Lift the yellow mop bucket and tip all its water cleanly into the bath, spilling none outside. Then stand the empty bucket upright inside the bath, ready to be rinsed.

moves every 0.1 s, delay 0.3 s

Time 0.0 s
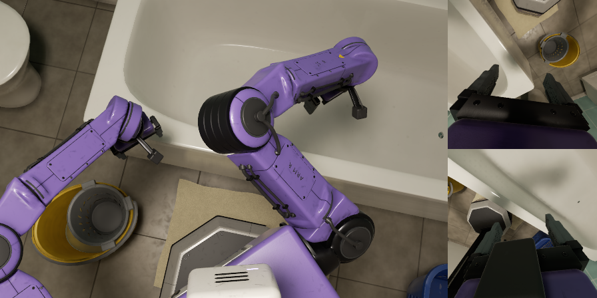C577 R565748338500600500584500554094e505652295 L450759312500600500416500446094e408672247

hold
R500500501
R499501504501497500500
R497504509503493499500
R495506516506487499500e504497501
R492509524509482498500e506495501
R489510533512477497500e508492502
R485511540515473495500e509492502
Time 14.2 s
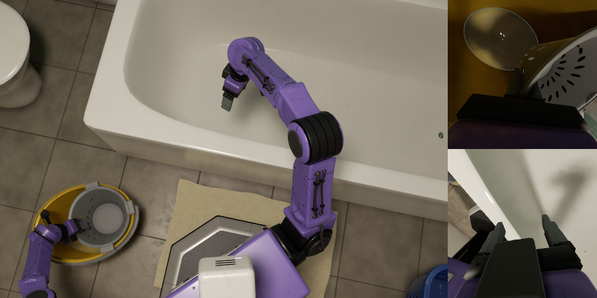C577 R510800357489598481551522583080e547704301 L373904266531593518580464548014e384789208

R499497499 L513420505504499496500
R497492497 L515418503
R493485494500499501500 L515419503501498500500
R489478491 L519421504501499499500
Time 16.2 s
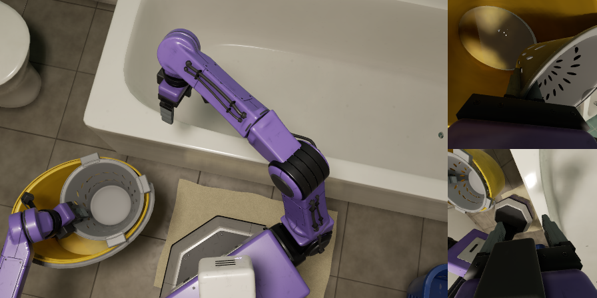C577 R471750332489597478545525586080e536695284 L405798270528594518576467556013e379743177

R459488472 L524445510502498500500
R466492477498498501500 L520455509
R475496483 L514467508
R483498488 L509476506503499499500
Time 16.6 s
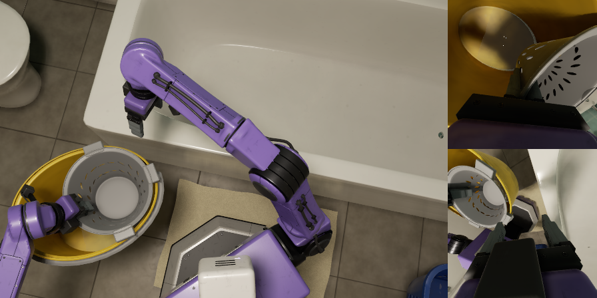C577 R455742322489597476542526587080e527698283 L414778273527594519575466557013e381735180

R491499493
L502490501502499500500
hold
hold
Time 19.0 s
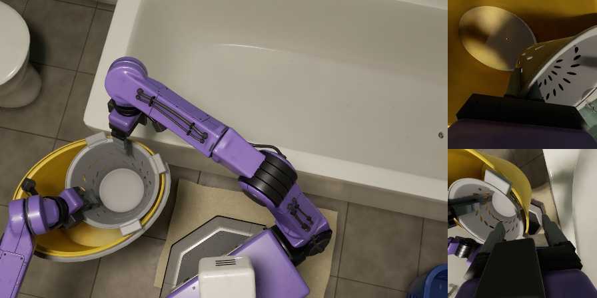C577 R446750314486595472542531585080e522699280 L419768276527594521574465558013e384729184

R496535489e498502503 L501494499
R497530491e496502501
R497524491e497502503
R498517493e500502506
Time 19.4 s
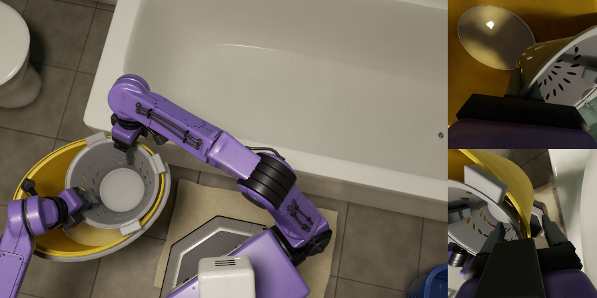C577 R445764310486595471543532584080e522699279 L419768276529593522573464558013e384728183

R499511496e502501507
R500505498
L500495499
R501500499
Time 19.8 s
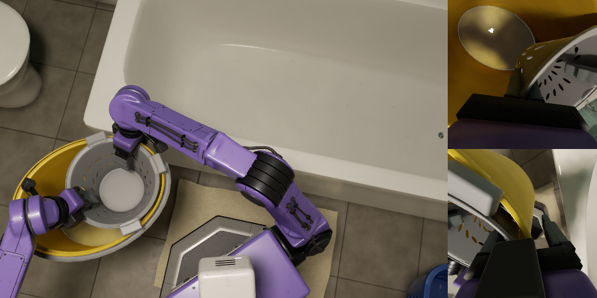C577 R443771307486595471543532584080e521700280 L419767276528593522574464558013e384728183

R501500499500500500460 L500495499501500500500
R501499499500500500460
R501499499500500500460
R500499500500500500460
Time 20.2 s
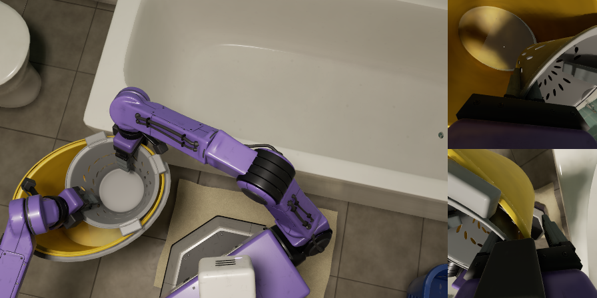C577 R443772307486595471543532584077e521700281 L419767276527594521574465558013e384728184

R501500500
hold
hold
hold
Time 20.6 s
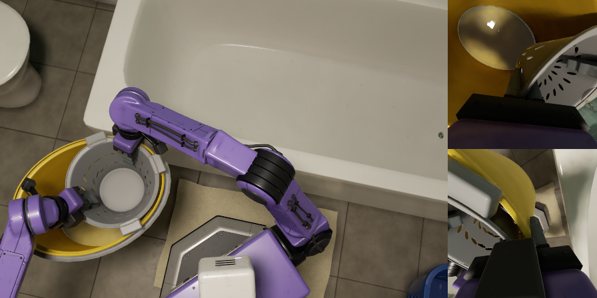C577 R443772307486595471543532584033e521700281 L419768276528593522573464558013e384728184

L501497499502500497500
L501500499503500497500
L501503499504500496500
L501503499504500496500
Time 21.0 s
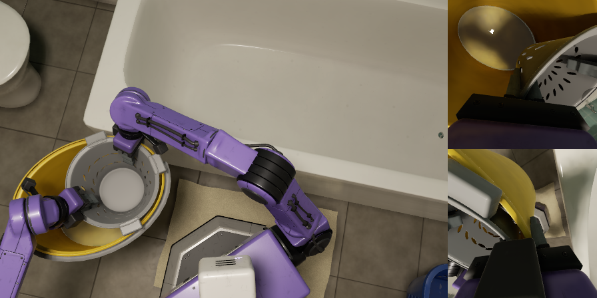C577 R443772307486595471543532584033e522700281 L419767276528594522573465558013e384728184

L501501499
hold
hold
hold
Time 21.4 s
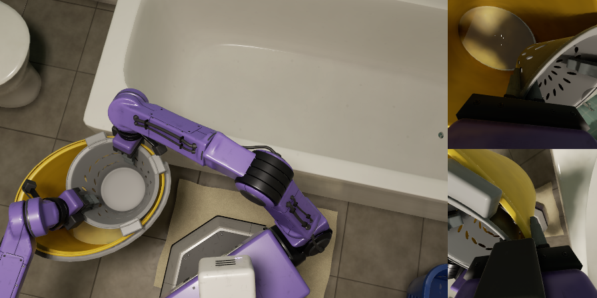C577 R443773307488596473544530585033e521700281 L419769277530592524572461557013e383730182

hold
L500499499
L501506500500501500540
L501508500500501500540
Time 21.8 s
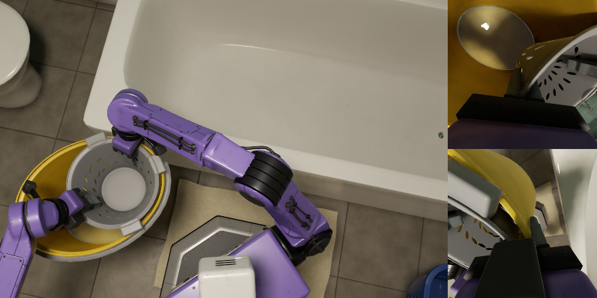C577 R443773307488596473544529585033e520700280 L419770276531592524572460557013e383730182

L501507499500500500527
L499498498500500500500
L497487496
L493470493499500501500
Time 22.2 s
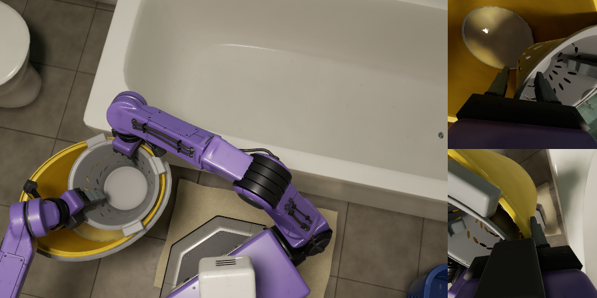C577 R444774307490597476544526586036e520700279 L419771277531592524572461557053e383731182

L489456490
L484445486499500502500
L479441484
L472443481499500502500
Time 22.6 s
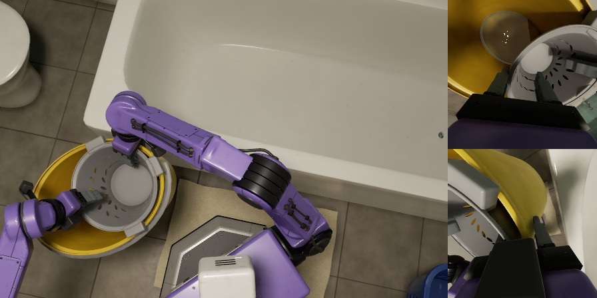C577 R444774307490597476544526586045e519700279 L417767275531592524572461557055e383731181

L466448479498500501500
L458456476498500501500
R500494499 L452465474498500501500e503497493
L446474472e500503493
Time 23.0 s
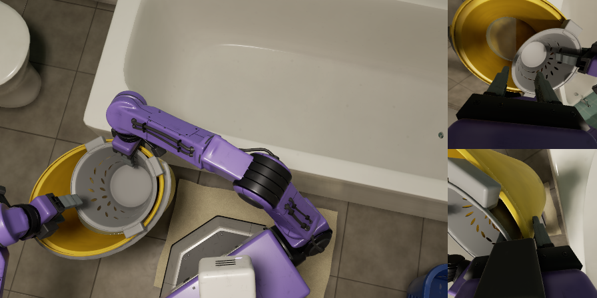C577 R443774307490596476544527586044e520700279 L410749271529593524573462557055e386726179

L443482471
L440488471499500501500
L440491471
L441494472
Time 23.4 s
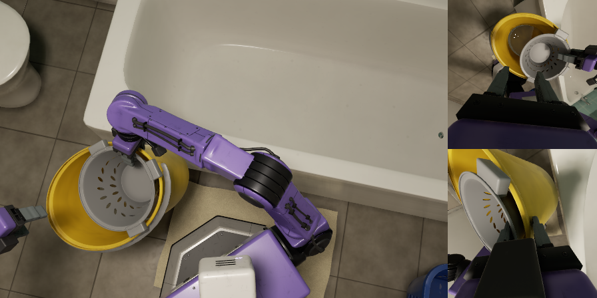C577 R443774307489596475544528585040e520700280 L394737263529593523573463558055e387725176

L444497473
L454499478
L467500483
L482500491
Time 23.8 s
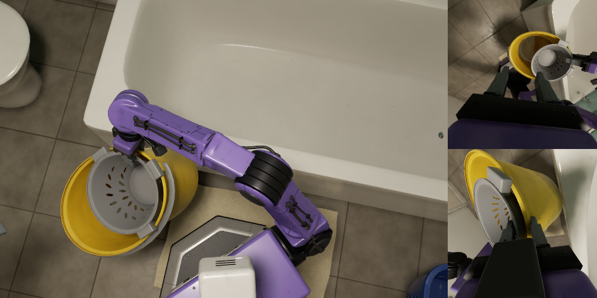C577 R443774307488595472544530585034e520700281 L375734254529593522573464558055e387725174

hold
L498499498
hold
R502494502500499502500 L500499499
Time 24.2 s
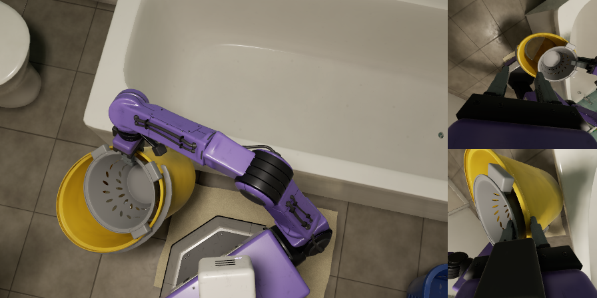C577 R443774307487595472544531584034e521700281 L364734249529593522573464558055e388724175

hold
hold
hold
L505504501501500499500
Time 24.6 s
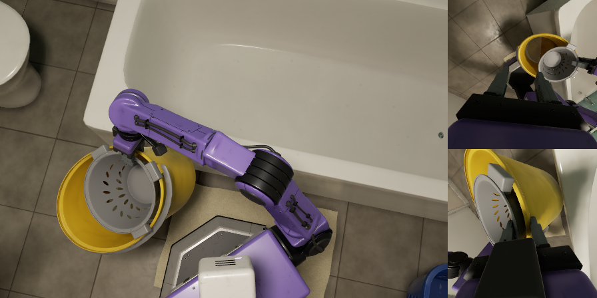C577 R443774306487595472544531584034e521700281 L364734249528593522573464558055e388723175

L511510502502500498500
L520520505504500495500
L528529507506500492500
L535536509508499490500
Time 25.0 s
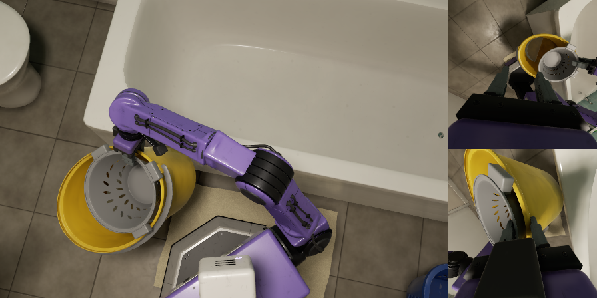C577 R443774307487595471544532584034e521700281 L364735249529593522573464558055e388723175

L539540510509499489500e488550478
L541541511509499489500e491549479
L541541511509499489500
L540541512509499489500
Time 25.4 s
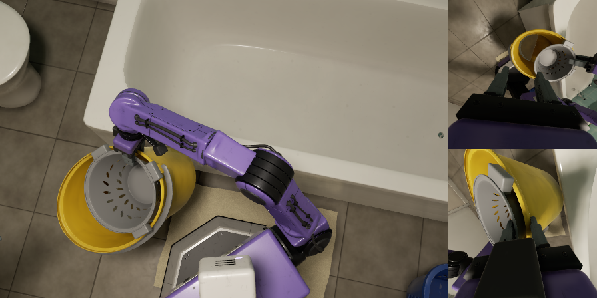C577 R443774307487595471544532584034e521700281 L373745251536589528570455555055e385733170

L541541512509499489500
L541541513509499489500
L541541514508499490500
L540541514507500490500
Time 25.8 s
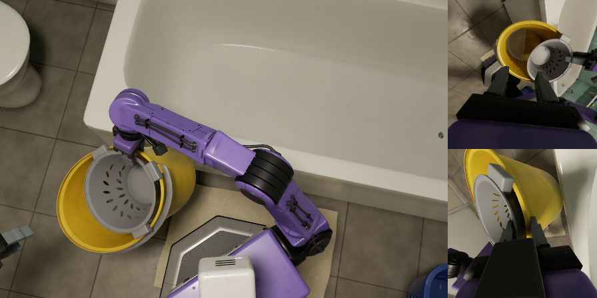C577 R443774307487595471544532584034e521700281 L385758255546581536563442551055e382748163

L540540515507500491500
L539540517506500492500
L539540518506499493500
L539540520505499494500
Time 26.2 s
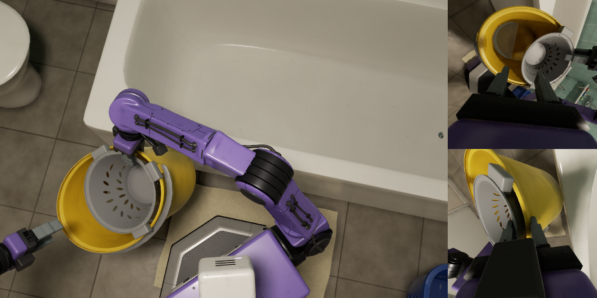C577 R443774307487595471544532584034e521700281 L398772260554572543556431546055e384757158

L538539522504499495500
L536537523
L534534523
L530531522
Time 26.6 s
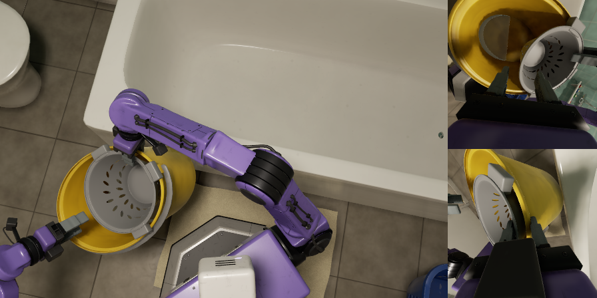C577 R443774306487595471544531584034e521700281 L411785266559565547550424542055e384761156

L526527519501500500500
L521522516
R501494501 L517517513
L512512510
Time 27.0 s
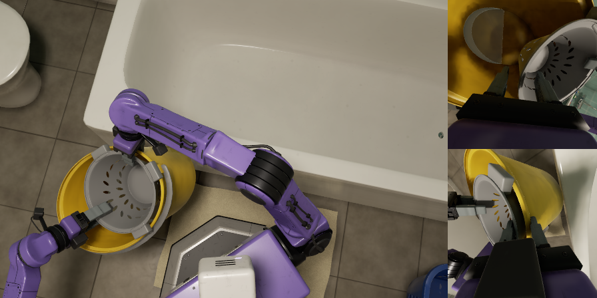C577 R443774307487595471544531584034e521700281 L421796273561563548548423541055e382757162

L508509506
L505504503
hold
hold
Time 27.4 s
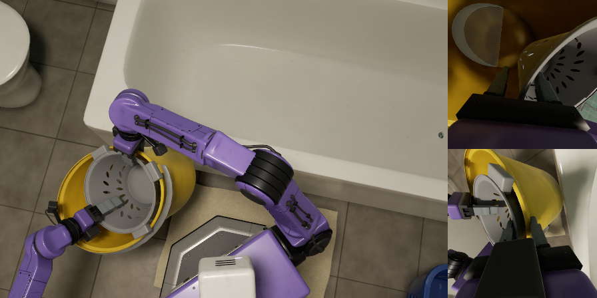C577 R443774306487595471544531584034e521700281 L426801277561563548548422541055e380753168

L501500500500500500460
L500500500500500500460
L500500500500500500463
hold
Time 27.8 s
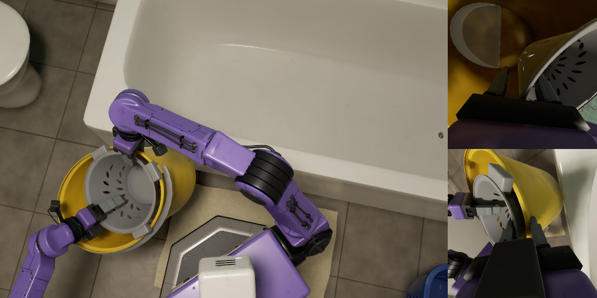C577 R443774306487595472544531584034e521700281 L427802278561563549548422541052e379752170

hold
hold
R501492502499499503500 L498497498500500501500
R501491501498500504500 L496493497500501503500
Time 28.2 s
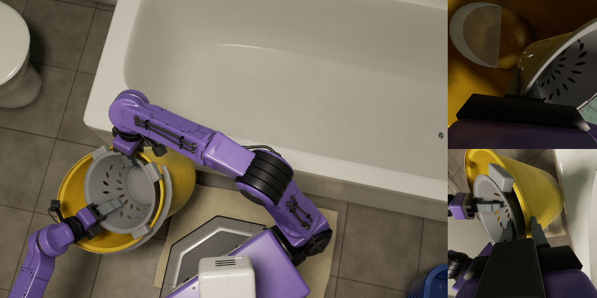C577 R443774306487595472544531584034e521700281 L427802278560563548548423541012e379752170

R500487499497501507500 L491486495498502506500
R500483498496503509500 L487478494497504508500
R500477499495505511500 L483467495495505510500
R501471500494506512500 L482458497494506512500
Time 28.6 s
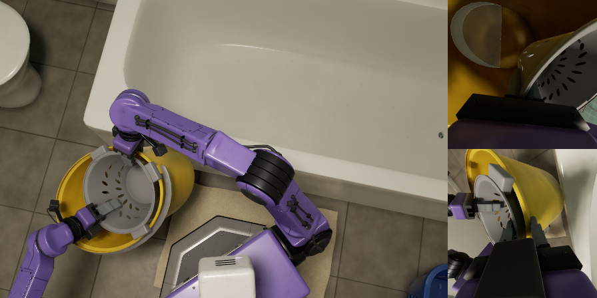C577 R443773306485594471543533584034e521700281 L426802278559564548549424542012e379752170

R502466503494505511500 L483451501495505512500
R503463505495505511500 L487448503496505511500
R504458508495504509500 L490446507496504510500
R504457510496504508500 L492446509497504508500
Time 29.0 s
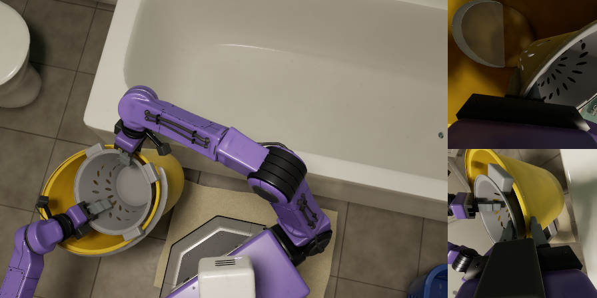C577 R442767305472590467543542580034e527698282 L421792277554573541560432543012e380748171

R505457512496504507500 L494443511498503507500
R505458513497503507500 L496447512498503506500e511465520
R506461513498502506500 L498450513499502506500
R506465512499502504500 L499453512500502504500
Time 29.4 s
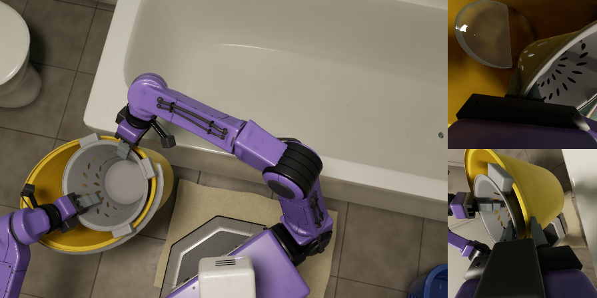C577 R442755308462585464543550575034e534696284 L418776279548581534568441543011e381738176

R504473509499502503500 L500462509500501503500
R503481506 L500471506
R502490503
L500489501503500500500
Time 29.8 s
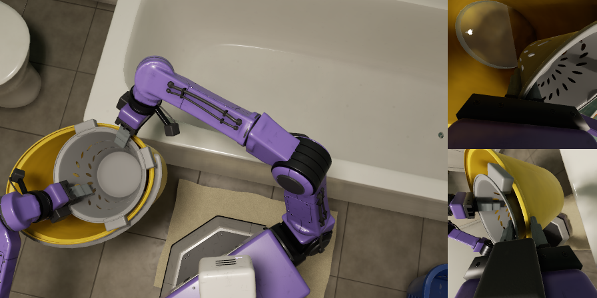C577 R444742312456582463542555572034e538696285 L417761283543585530573447543011e385727183

hold
R501500499500500500500
hold
hold
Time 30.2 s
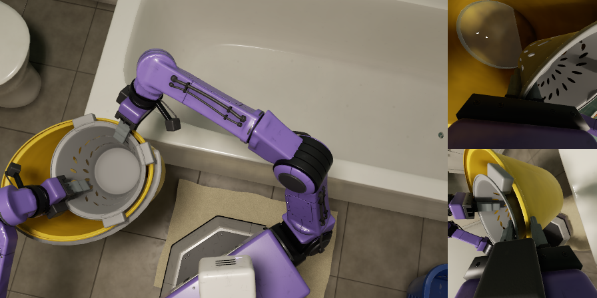C577 R444739313455581463542556572034e539696286 L417757284543586529574448543011e387723185

R501497500500500500500
hold
hold
hold
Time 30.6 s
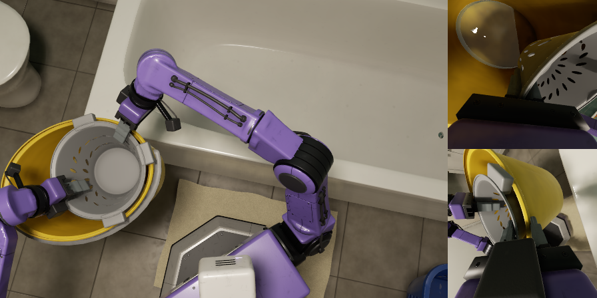C577 R444739313455581463541556572034e539696286 L417757284542586529574449543011e387723185

hold
R501501499500500500536
hold
hold
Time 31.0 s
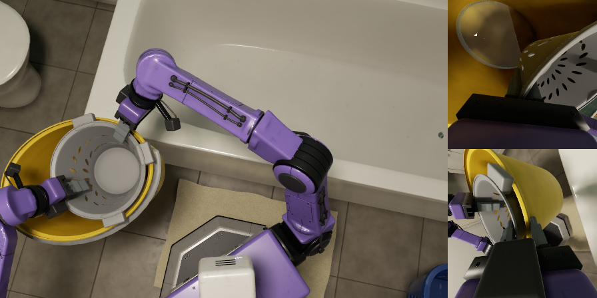C577 R444738313455581463541555572034e539696286 L417756284542586530574448543011e387723185

hold
hold
R501501499501500498500
R501503499503500495500
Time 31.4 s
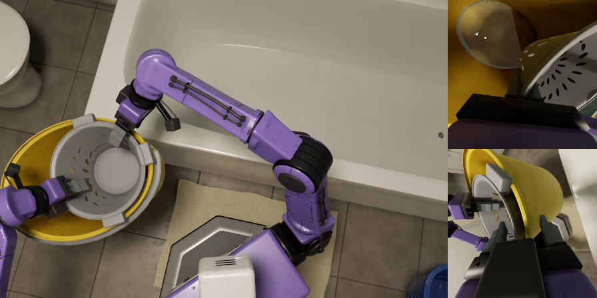C577 R444739313455582463541555572070e539696286 L417757284542585530574448543011e386724185

R501505500507499491500
R501505500510498488500
R502506501512498485500
R502507501512498484500
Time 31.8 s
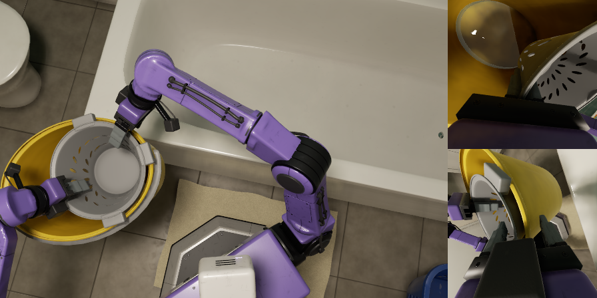C577 R444739313458583465543553573070e538696286 L417756284542585530574448543011e387723185

R502509501512498484500
R502512501512497484500
R501516500512497484500
R501520499511498485500
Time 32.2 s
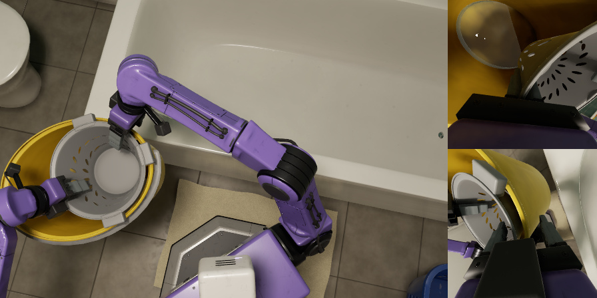C577 R444742313473593475549536580070e531696283 L417756284542585530574448543011e387723185

R501521499508499489500e484505493
R501520498506499493500e493503500
R501515498
R501510498
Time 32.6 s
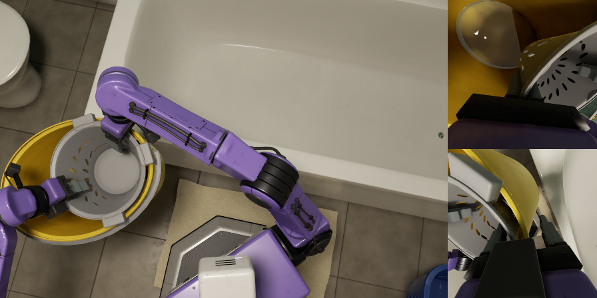C577 R444747314490599486551517584070e523698279 L417756284542585530574448543011e387723185

hold
R501501499500500500500
hold
R501500500500500500460
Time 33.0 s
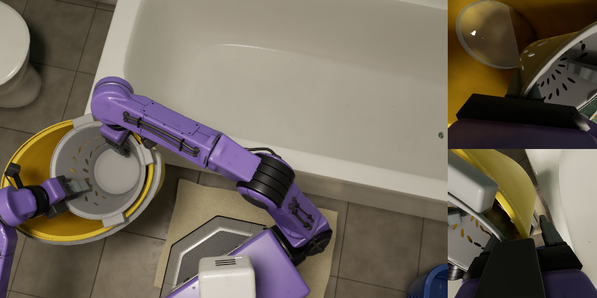C577 R444752313495599490551511585070e521699279 L417757284542585530574448543011e387723185

R501500499500500500460
R501500499500500500460
R502499501500500500466
hold
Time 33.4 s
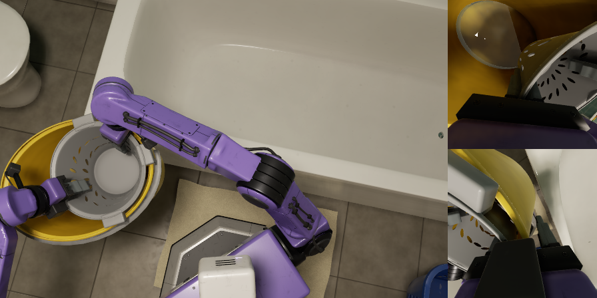C577 R444752313495599489551512585041e521699279 L417757284542586530574449543011e387723185

hold
hold
hold
R502496503500501500500 L500493502503501498500
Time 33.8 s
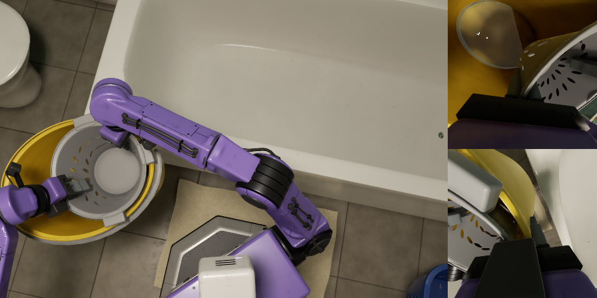C577 R444753313496599490551511585033e521699279 L417757284542586529574449544011e387723186

R502493505 L499490505503502498500
R504486510501503499500 L500485512504504497500
R508478514503505498500 L502480518505505497500
R514469520505507496500 L506475527507508495500
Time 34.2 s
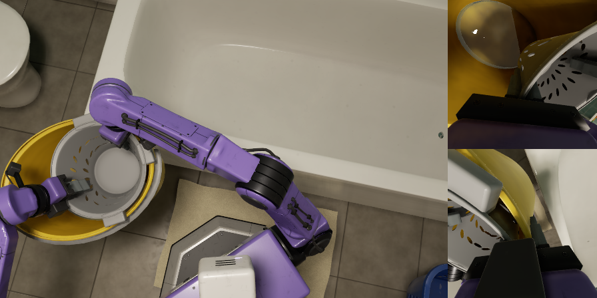C577 R444752313496599490551510585033e521699279 L417756285542586529574449543011e387723186

R519462523506509494500 L511471533508509493500
R524459527508510493500 L516471539509511492500
R529459529509511492500 L521473542510511491500
R533462531510511491500 L526477544510511490500
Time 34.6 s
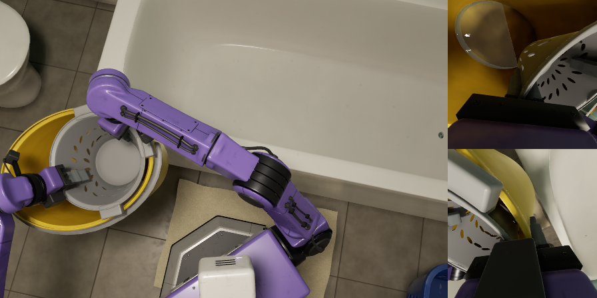C577 R447745318500600494557505582033e520700280 L418752291547583530575445537011e388721191

R536465531510510490500 L531481545510511489500
R538469531509509490500 L534486545510510489500
R539473530509508490500 L537490544509509489500
R539478529509508490500 L539494541509508489500
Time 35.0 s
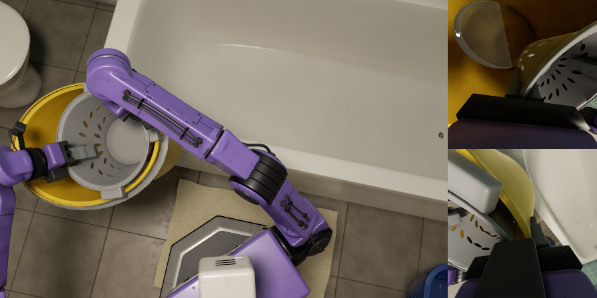C577 R456733327510599502566491574033e518702281 L425745305559575530572434523011e390720204

R539481528509507490500 L540498540508508489500
R539485527508506489500 L541502538508507488500
R538487526508506489500 L542504536507507488500
R538490525507505489500 L543507535507506489500e513526538
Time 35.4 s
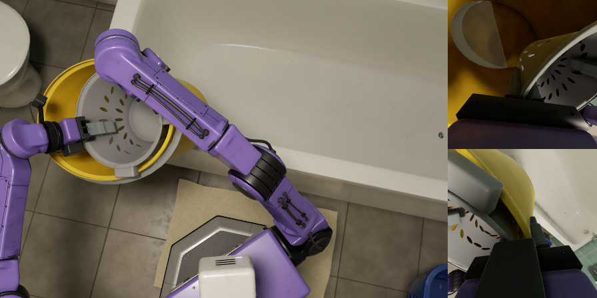C577 R468725337523597510571476566033e518703284 L437743319571564531565424509011e393723218

R537492523507504490500 L543508533507505489500
R536494521507504491500 L542510530506505490500e514531535
R533496519506504491500 L539511527506504491500e515529532
R528497515505503493500 L533510522504503492500
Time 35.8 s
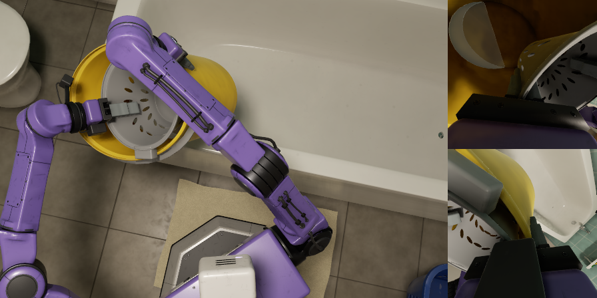C577 R481722346536592515572462559033e519703285 L451745332580552530555416498011e397730231

R523498512504502494500 L527509517504503493500
R516498508 L519507511
R511497504502501498500 L513504506502501497500
R506497501 L507502502
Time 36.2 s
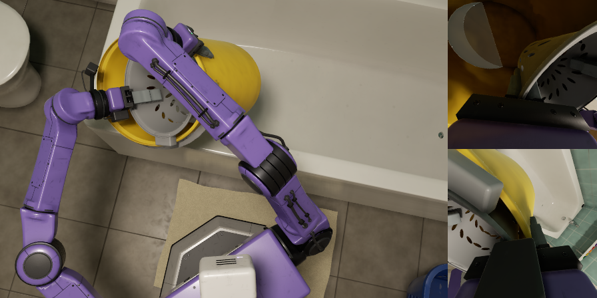C577 R491722352546587519569451553033e522701286 L463748341586542529546411491011e402739242

L503501500
R501496499
hold
hold
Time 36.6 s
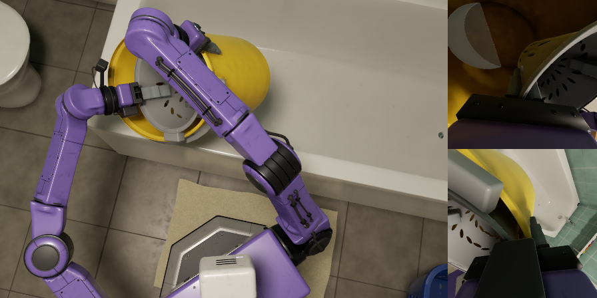C577 R495723354549585520568448552033e524701286 L468750343588538529543410489011e405742245

hold
L500497498
hold
hold
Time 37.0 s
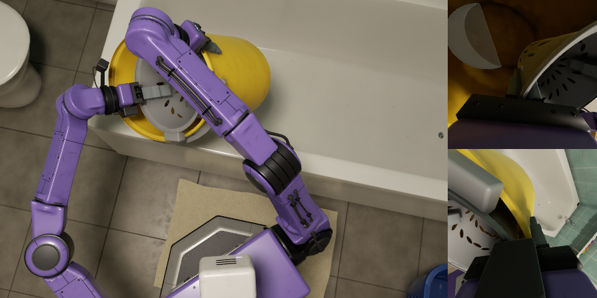C577 R495723354549585520568448552033e524701286 L468750344588538529543410490011e405742246

hold
hold
L500500499500500500540
L500500499500500500540
